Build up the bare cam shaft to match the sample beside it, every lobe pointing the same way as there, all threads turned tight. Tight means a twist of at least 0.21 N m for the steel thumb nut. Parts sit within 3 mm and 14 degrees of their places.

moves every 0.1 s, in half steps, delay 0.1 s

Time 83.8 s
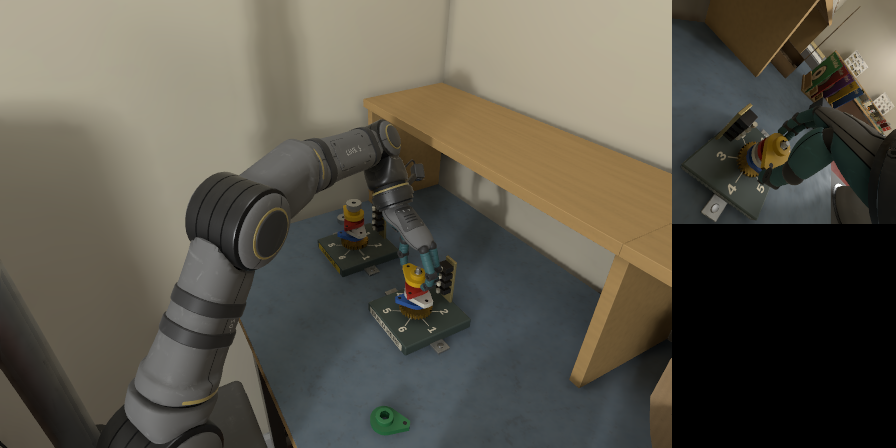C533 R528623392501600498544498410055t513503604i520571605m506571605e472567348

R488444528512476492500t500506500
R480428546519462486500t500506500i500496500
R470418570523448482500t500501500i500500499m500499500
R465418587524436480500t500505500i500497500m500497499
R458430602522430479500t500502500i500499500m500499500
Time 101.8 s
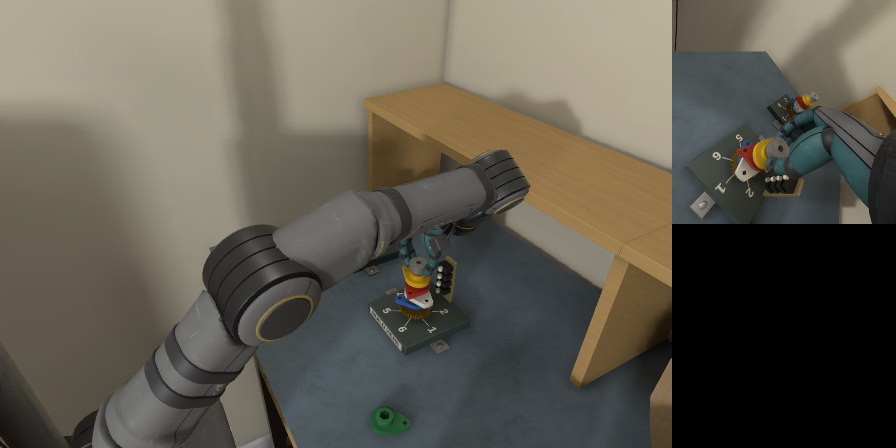C533 R529618390500600499474501596024t512520605i520556605m506556605e473565324

R501500498500644500500t502514496i499495499
R501500498501636498500t502516496i499494499m499493498
R501500498501624498500t502517495i499493498m499492497
R501500498501614498500i499492498
R503500499500610500500
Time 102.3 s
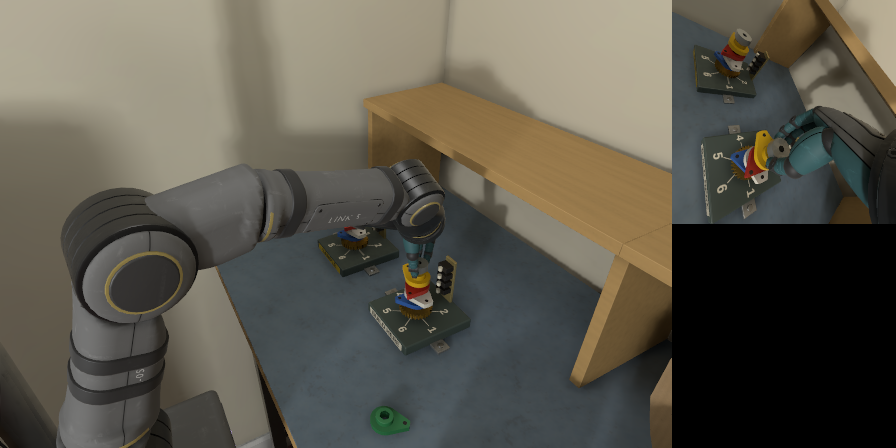C533 R528618390500600499560501580023t512521604i520557605m505557605e453556321

R502500501500610500500
R502500501498616499500
R503500499498626499500
R503500499497636497500
R503500499497644497500
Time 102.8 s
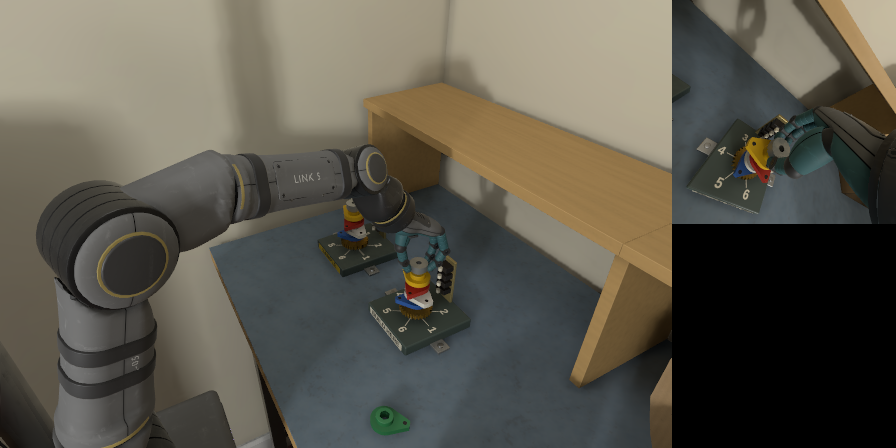C533 R528618390498600501600502507023t512522604i520557605m505558605e453558328

R503500499496646498500
R503500499498646499500
R501500498498632499500
R501500498498610499500
R499500497498578499500t502509498i499496499m500495498
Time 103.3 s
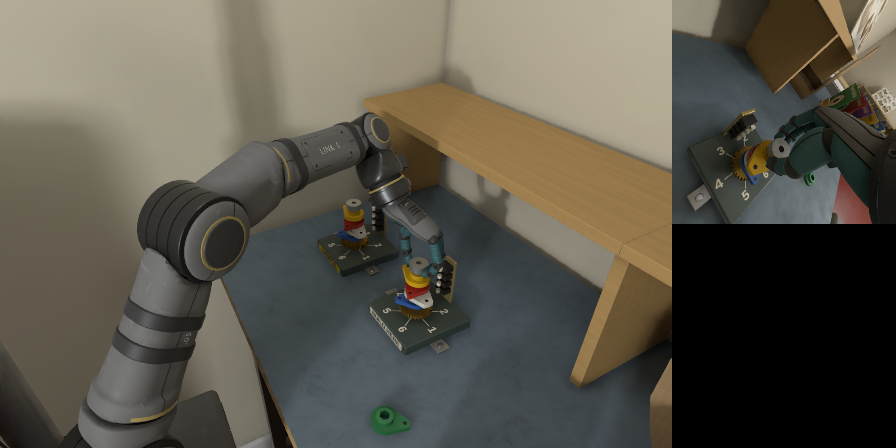C533 R529618390500600500556500417023t512521604i520556605m505557605e466572349

R499500497500542500500t500501500i500499500m500499500
R501500498500506500500t500499500i500501500m500501500
R501500498500470500500t500499500i500502500m500502500
R501500498500434500500t500499500i500502500m500502500
R501498498500398500500t500498500i500503500m500503500
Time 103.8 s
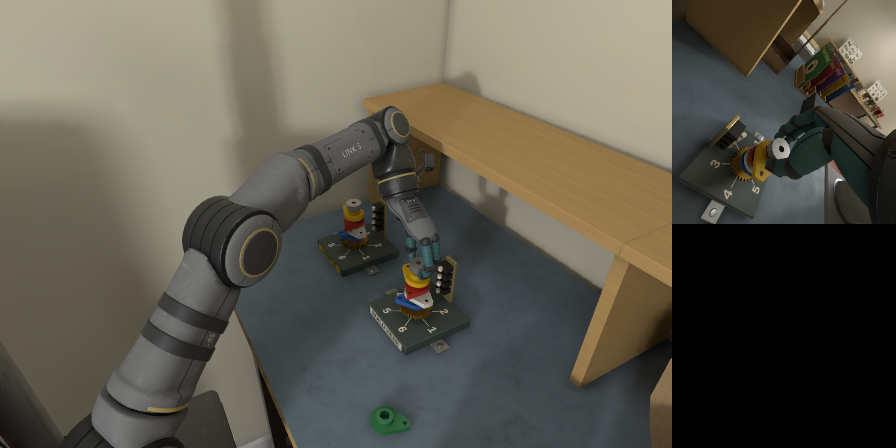C533 R529618390500600500547500412028t512519604i520559605m505560605e466573350

R501498498499374502500t500495500i500505500m500504500
R499498497500362500500t500496500
R499498497502358501500t501498500
R498500499502356501500
R500498500502362501500
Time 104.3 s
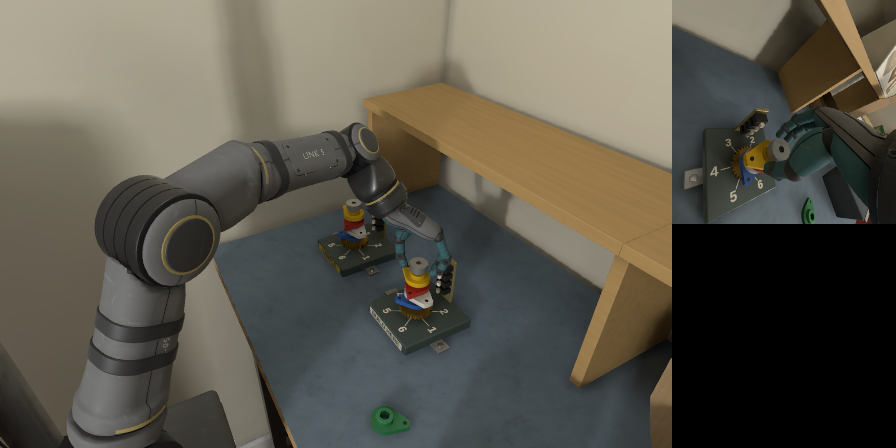C533 R529618390499600500598501482036t512515604i520564606m505563606e454558329

R503498499501374498500
R503498499503386499500
R503498497503392499500
R504498500502392501500
R504498500502388501500
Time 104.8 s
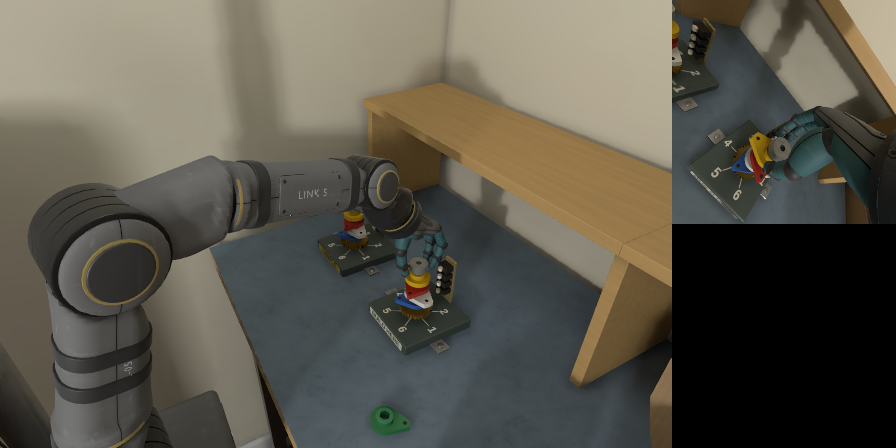C533 R528618390500600499569501572036t513515604i520564606m505563606e452556321

R504500502502378501500
R504498502502368501500
R504498502504358502500
R502498501503356503500
R503500499501354503500
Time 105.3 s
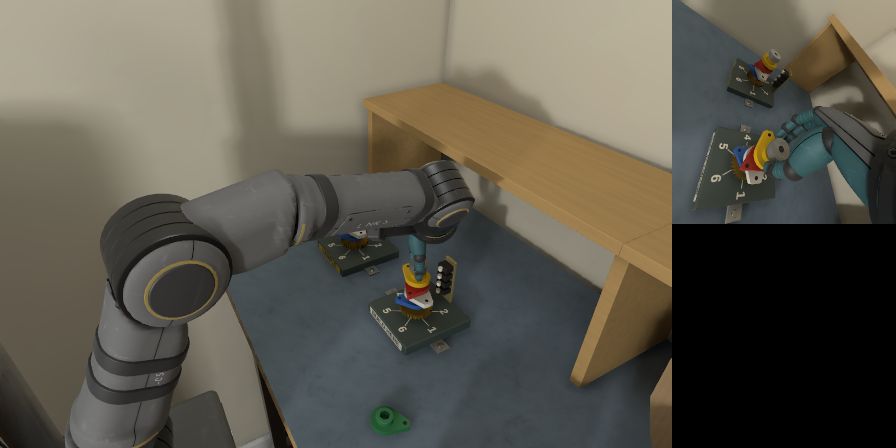C533 R528618390501600499490501600036t513515604i520564606m505563606e471564324

R501500498501362503500
R501502498500382500500
R502502496499412502500t500504500i500496500m500496500
R502502496500450500500t500505500i500494500m500494500
R499500497499478502500t500505500
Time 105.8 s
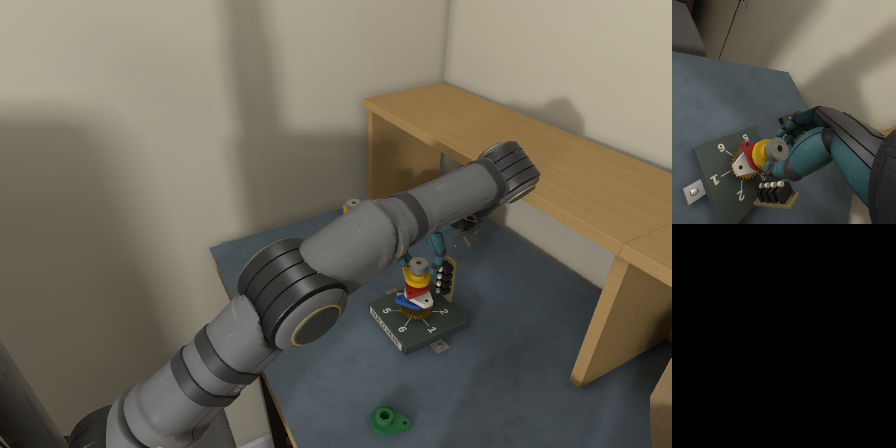C533 R529618390500600500417500555032t513517604i520562606m505561606e489584336

Rt500504500i500494500m500494500
Rt500504500i500499500m500494500
Rt500503499i499498499m500498499
Rt501510498i499495499m500496498
Rt501516496i499492498m500494497
R501500498500506500500t502516496i499492498m500493497
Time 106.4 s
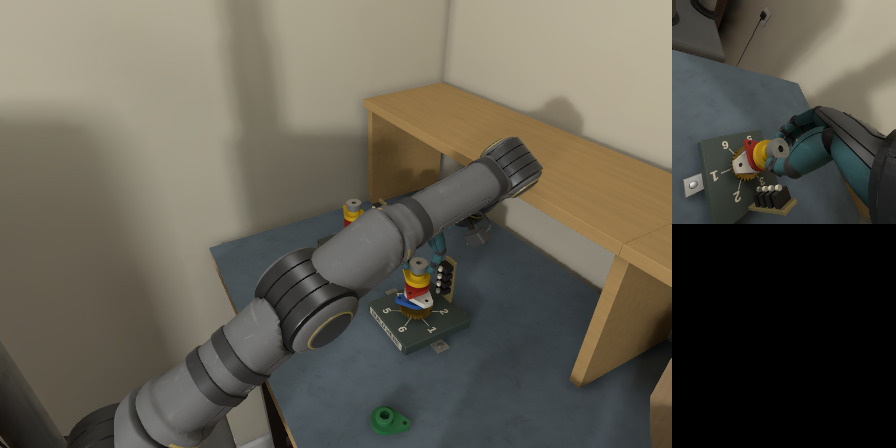C533 R529618390500600500414500551024t512521604i520557605m506557605e489585337

R501500498500526500500t502517496i499491498m499491497
R500498500500554500500t502517495
R500498500501590498500
R500498500501618498500m500492497
R500498500500636500500
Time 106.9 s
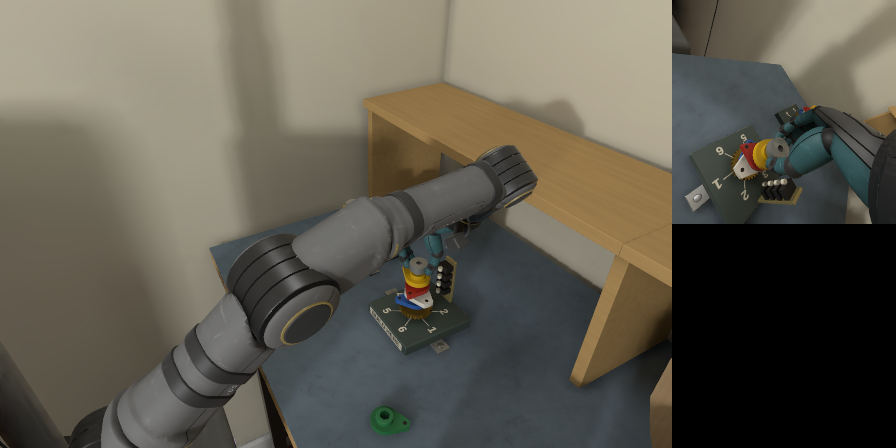C533 R529618390500600500445500583023t512521604i521556605m505555605e480571327

R501500498500642500500
R501500498500644500500
R499500497501642498500
R499500497501630498500
R501500498501620498500
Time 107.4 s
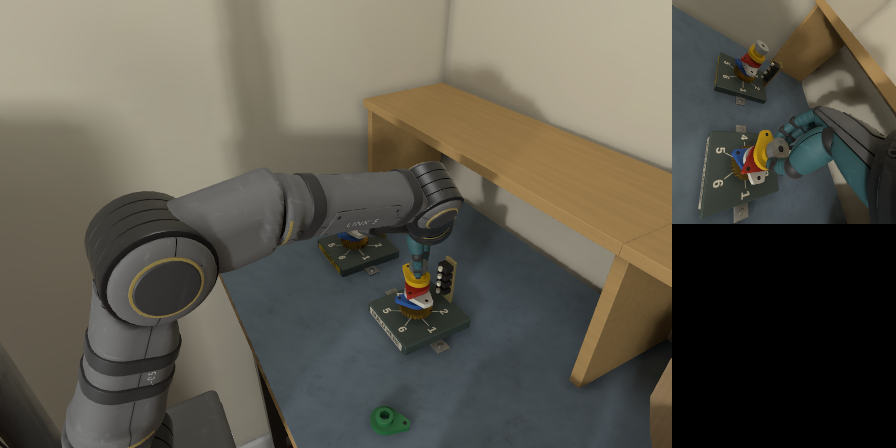C533 R529618390500600499545501589023t512521604i521557606m505556605e457557321

R500500500500610500500
R500500500500608500500
R500500500498606499500
R500500500498616499500
R502500501496628498500t504516496i498490497
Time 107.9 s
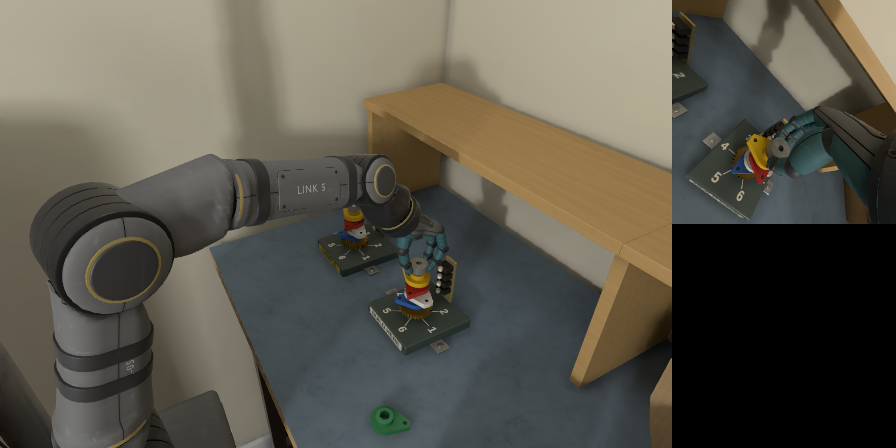C533 R528618390498600501598501519023t512522604i521557606m505557605e451556324

R502500501496640498500
R502500501496644498500
R502500501496644498500
R502500501496642498500
R499500502496624498500
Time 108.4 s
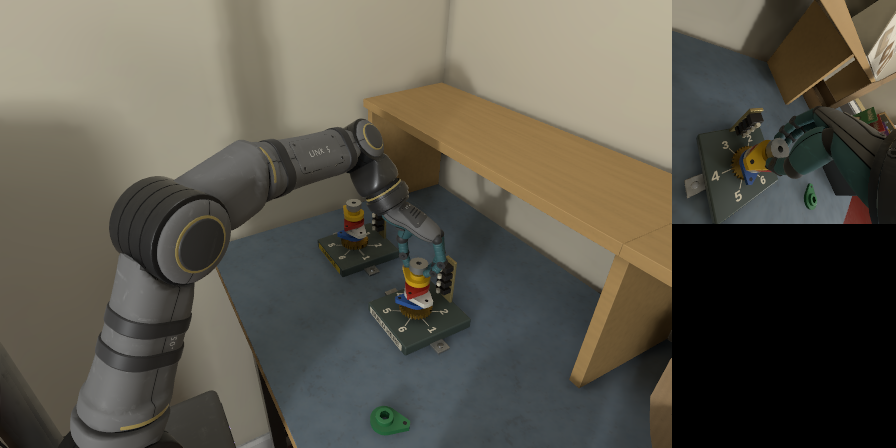C533 R529618390499600501572501431023t512520604i520556605m505556605e461566343

R499500502496600498500t503515496i499493498m500494498
R500500500497564501500t502506499i500497499m500497499
R500500500t501500500i500501500m500500499
R500500500499492502500t501499500i500501500m500501500
R500500500498458499500t501498500i500501500m500501500
